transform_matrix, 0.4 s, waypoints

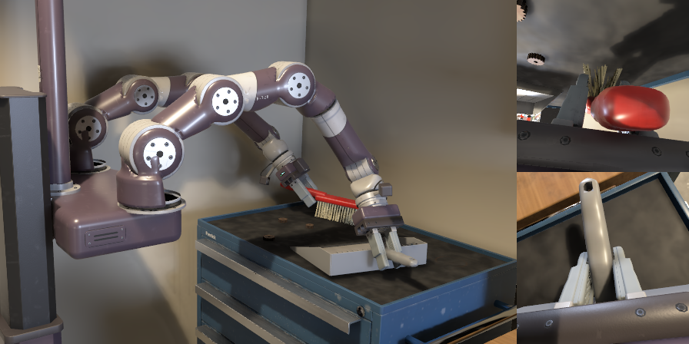R 504 -409 999, -16 -60 -78, -97 25 1, 27. L 674 33 1016, 33 -59 -74, 91 39 10, 36. Camera -419 -1194 1435, 58 79 -21, 81 -59 2
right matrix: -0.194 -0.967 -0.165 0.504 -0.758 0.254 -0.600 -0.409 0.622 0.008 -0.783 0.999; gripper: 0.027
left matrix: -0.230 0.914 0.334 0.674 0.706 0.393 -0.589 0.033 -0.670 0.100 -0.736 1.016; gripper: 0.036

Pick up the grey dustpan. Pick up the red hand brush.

right matrix: -0.188 -0.967 -0.170 0.503 -0.754 0.253 -0.606 -0.409 0.629 0.014 -0.777 0.992; gripper: 0.000
left matrix: -0.273 0.902 0.334 0.665 0.674 0.428 -0.603 0.035 -0.687 0.060 -0.724 1.000; gripper: 0.051
